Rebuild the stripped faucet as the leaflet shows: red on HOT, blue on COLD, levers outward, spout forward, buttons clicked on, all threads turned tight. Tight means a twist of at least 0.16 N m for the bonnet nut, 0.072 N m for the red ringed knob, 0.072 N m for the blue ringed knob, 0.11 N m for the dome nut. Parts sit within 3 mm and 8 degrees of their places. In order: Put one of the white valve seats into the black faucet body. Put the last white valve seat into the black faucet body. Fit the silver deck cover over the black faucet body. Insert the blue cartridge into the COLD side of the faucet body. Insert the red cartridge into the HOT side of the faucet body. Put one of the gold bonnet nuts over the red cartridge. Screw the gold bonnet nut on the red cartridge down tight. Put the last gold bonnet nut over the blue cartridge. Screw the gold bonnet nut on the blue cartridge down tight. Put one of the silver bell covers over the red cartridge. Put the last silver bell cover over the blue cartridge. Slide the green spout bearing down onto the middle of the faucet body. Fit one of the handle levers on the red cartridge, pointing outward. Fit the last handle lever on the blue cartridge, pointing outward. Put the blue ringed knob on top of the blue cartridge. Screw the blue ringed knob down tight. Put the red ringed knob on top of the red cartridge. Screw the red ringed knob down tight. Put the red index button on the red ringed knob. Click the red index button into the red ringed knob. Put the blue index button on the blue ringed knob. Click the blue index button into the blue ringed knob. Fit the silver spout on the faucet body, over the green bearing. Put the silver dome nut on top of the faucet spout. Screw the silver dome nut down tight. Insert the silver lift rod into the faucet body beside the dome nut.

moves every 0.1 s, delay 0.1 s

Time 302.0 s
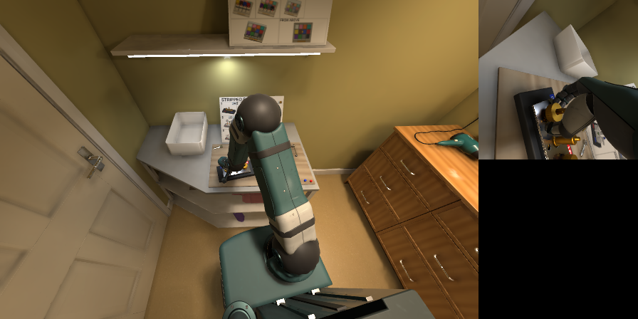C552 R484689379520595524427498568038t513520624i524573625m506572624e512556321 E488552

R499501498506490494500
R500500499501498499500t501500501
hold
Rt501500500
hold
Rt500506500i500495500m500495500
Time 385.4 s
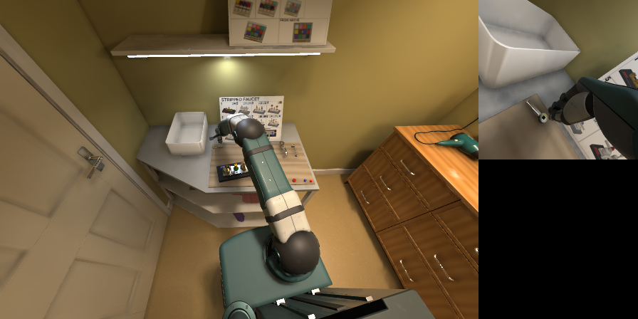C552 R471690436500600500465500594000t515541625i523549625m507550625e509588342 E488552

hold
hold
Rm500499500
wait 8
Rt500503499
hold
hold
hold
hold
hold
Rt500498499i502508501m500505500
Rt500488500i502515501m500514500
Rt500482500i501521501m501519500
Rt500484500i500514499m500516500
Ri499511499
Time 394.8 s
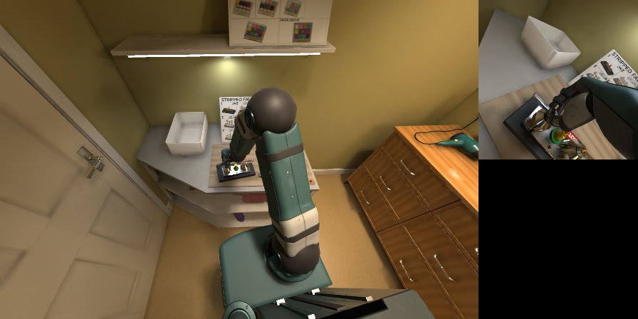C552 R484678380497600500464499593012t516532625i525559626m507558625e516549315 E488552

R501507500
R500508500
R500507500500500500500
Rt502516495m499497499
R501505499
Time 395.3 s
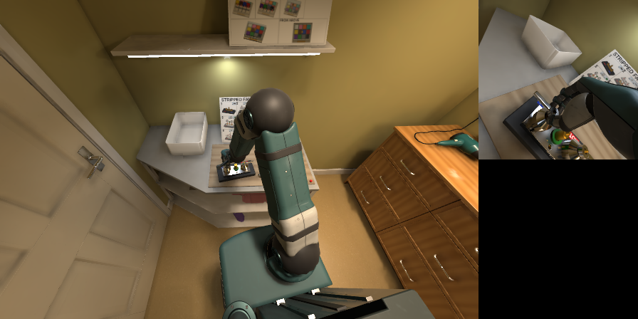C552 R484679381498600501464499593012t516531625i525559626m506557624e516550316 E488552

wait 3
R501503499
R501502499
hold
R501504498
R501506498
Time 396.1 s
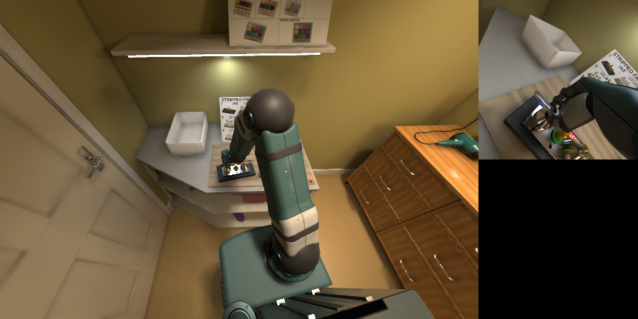C552 R484679380498600501464498593011t515532624i526559626m506558624e516550316 E488552

R501508498
R501509499
R501509499
R500506499t501512497i498493498m500496499
Rt500507499i498495499m501500501
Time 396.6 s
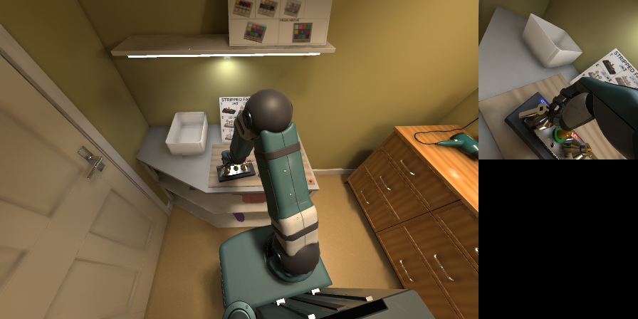C552 R484681380498600501464498593004t515536624i525557625m505554623e515551317 E488552

Rt501505499i498496499m501502501
hold
hold
hold
hold
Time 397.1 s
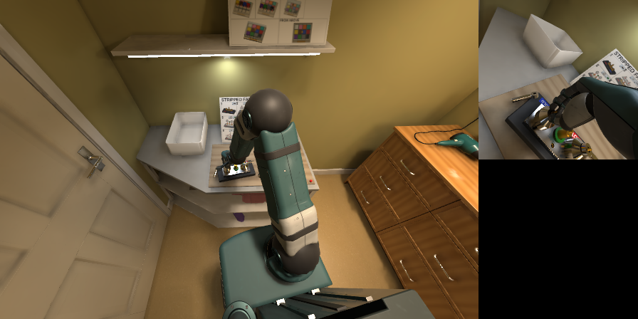C552 R484681380497600501464498593005t514537624i524557626m506555624e515551317 E488552

hold
hold
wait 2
Rt501501499i500499499m500504501
Rt501496500i500504499m500507501
Rt501493501i500507500m500509502
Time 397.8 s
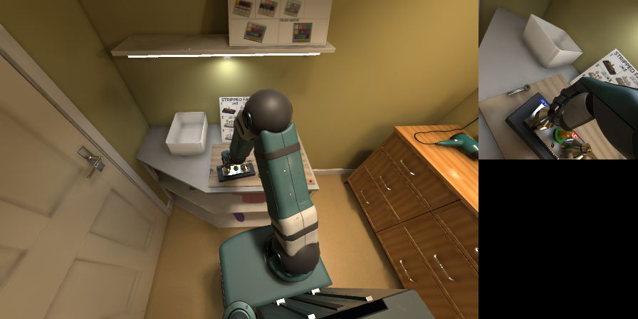C552 R484681380498600501463498593006t514536623i524558625m506556623e515551317 E488552

Rt501492501i500508500m500510502
Rt501491502i500505501m500509503
Rt501491502m500507502
R501505499t501490502m500501500
Rt501489502m500499500
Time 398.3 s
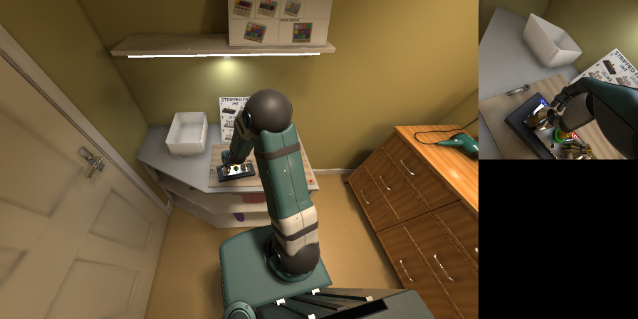C552 R484681380498600501464499593018t515533623i524565626m506566625e515551317 E488552

Rt500489502m500498500
R501504498t500488503
R500497497499499499500
R498489498500498498500
R494483500500497498500t500504499
R488484503500496499500t500506499
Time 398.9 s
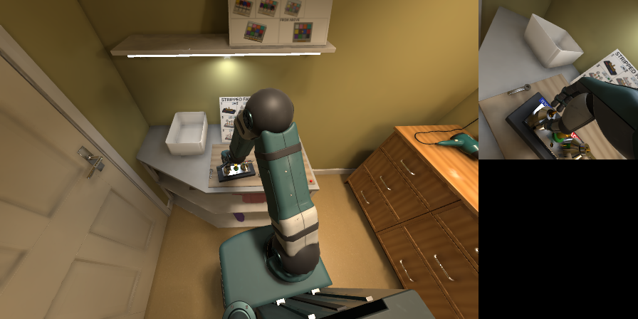C552 R484679379499600500462500593028t515522626i524565626m506565626e516550315 E488552

R477492507500495499500t500506499
R469500510500494500500
R468511511500495500500
R471518509500496500500
R478517507500497500500
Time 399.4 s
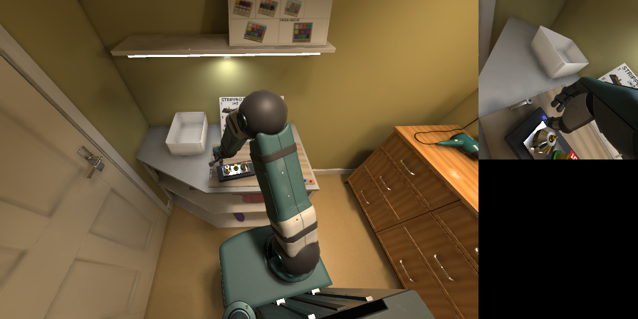C552 R473677384501600500454501589022t516528625i524565626m506565626e512552316 E488552

R485512505500498500500
R492506502
hold
hold
R500500500501500500500
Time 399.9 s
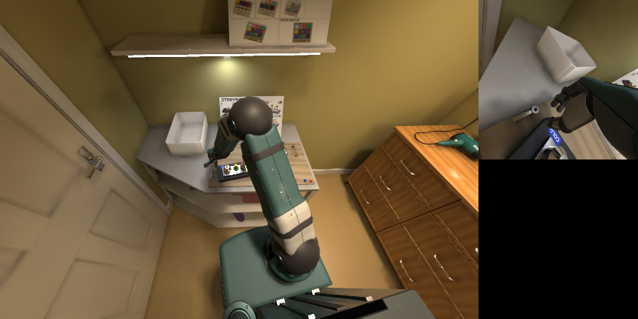C552 R466683386501600499451501587022t516528625i524565626m506565626e507557320 E488552

R500500500
hold
R500500500500500500500
hold
Rt500501500i500501500
Rt517507499i501510501m500507502
Rt540526490i503540497m500523505
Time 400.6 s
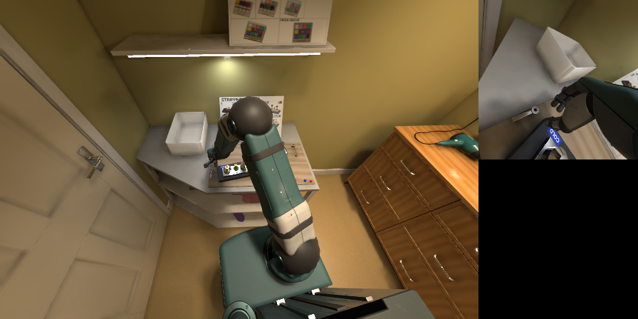C552 R466683386500600500451500587023t519530625i524568626m506566626e507557320 E488552

Rt548544475i503565481m500564495
Rt532555460i501561473m498576478
Rt503553458i499534479m498558472
Rt493533472i499513489m498527479
Rt494513488
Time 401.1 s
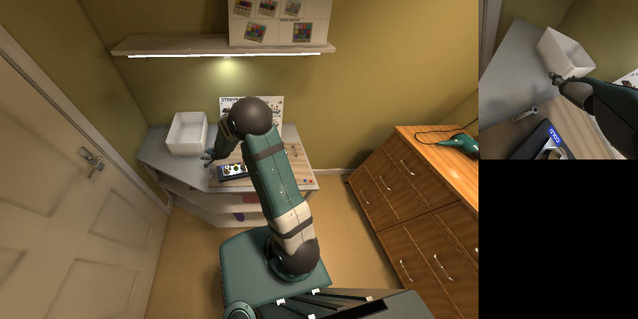C552 R466683386500600500451500587034t567594580i526638603m505648608e507557320 E488552

Rt498498503i496489510m499493507
Rt494486511i491459525m499450523
Rt485472513i491428525m500407504
Rt473461506i496428512m502407463
Rt468458497i500448500m503445452
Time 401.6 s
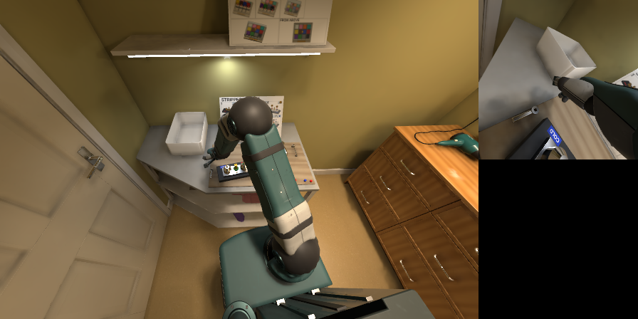C552 R466683386500600500451500587000t546575589i516573629m504559609e507557320 E488552

Rm502484469
Rt488484496i500490498
Rt494494496m500500494
R499501500
R496507500500499500500m500500497
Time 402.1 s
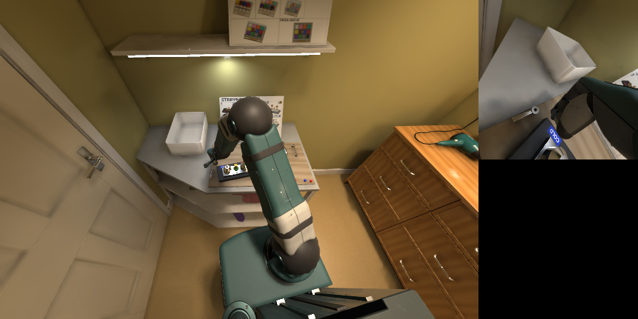C552 R466683386500600500451500587000t523545583i517549625m506544576e507557320 E488552

R492515500t499500498
R489521500500498500500
R488524499500498500500
R491521499
R494517499
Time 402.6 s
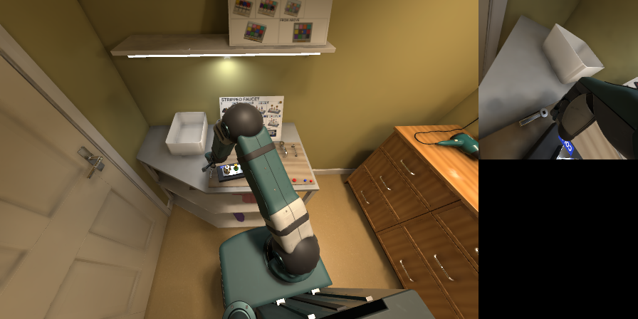C552 R461693386500600499448501586000t521544580i517547624m506544574e502564324 E488552

R497513500501499500500
R499511500
R500509500
R500507500
hold
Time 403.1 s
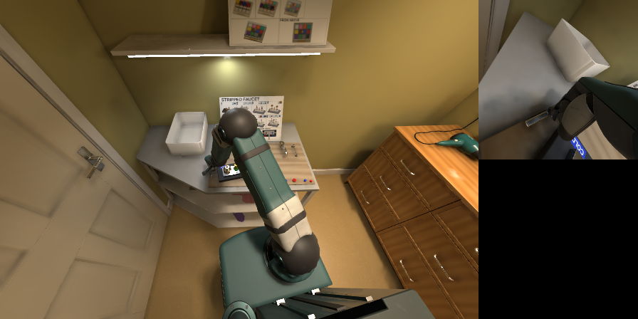C552 R460698386500600500448500585000t521544580i517547624m506544574e500568327 E488552

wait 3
Ri500502501
Ri500503501
hold
Ri499503501
R500502501i499502501
R500502507500501500500
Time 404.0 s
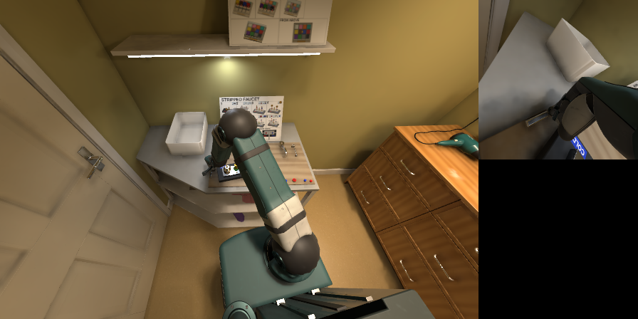C552 R460698386500600501448500585000t521544580i517547624m506544574e500569327 E488552

R500502514500502500500
R501501518500502500500
R501501519500502500500i499503501
R502501520500503500500
R503501520i499503501
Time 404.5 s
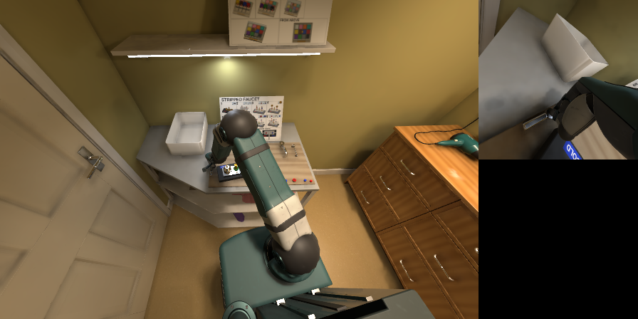C552 R460698393500600500450500586000t521544580i518546624m506544574e501571329 E488552

R504501520500502500500
R506501520500503500500i499504501
R509501519500503500500
R511501518500503500500
R513501517500504500500i499505502
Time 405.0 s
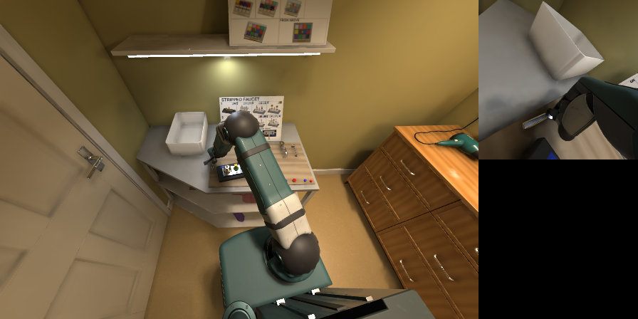C552 R462699403500600500454500589000t521544580i518546623m506544574e503575333 E488552

R515501517500504500500i499506502
R516502517500504500500i499505502
R516502516500503500500
R517502516500503500500
R517502515500504500500
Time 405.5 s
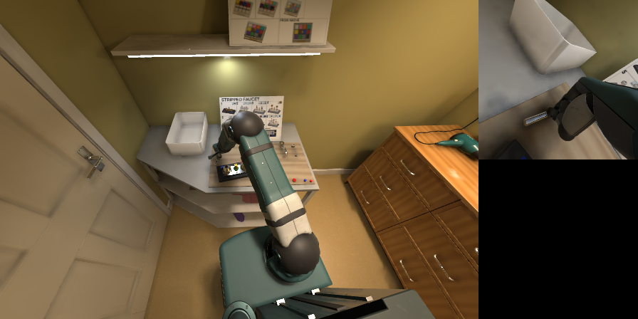C552 R470698412500600500460500592000t521544580i517548625m506544574e507577337 E488552

R518502515500504500500
R516499514500503500500
R511489509
R505479505500501500500
R502475501i500498499
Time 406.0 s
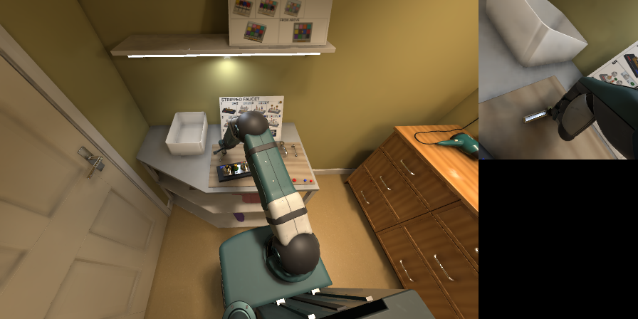C552 R477697418500600500465500594000t521544580i517551626m506544574e510578337 E488552

R501478500i501497499
R501488500i500497499
R501496500i500501500
hold
hold
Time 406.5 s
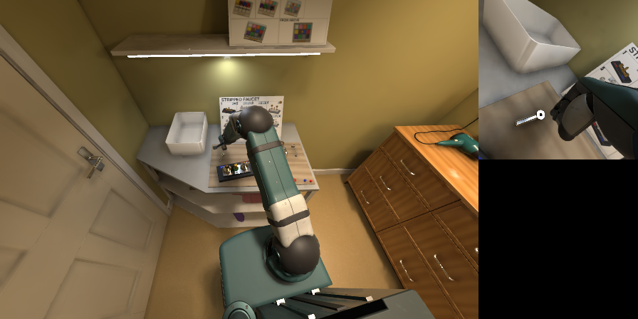C552 R477688418500600500466500594000t521544580i517546624m506544574e512572335 E488552

Ri500502501
Ri500502501
hold
hold
R499504492500499500500
R499509483
